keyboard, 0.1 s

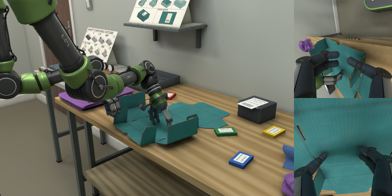R 42 555 1161, 14 98 11, -53 -2 85, 79, tips 0 -49 145, 12 47 146, -12 47 147. L -149 512 1168, 47 69 -55, -28 71 65, 16, tips 0 17 129, 12 -16 130, -12 -16 130. Base. Camera 575, -1 35 94, 100 4 0

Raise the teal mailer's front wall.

R> x1 index 0 1 1 L> d6 r5 w4
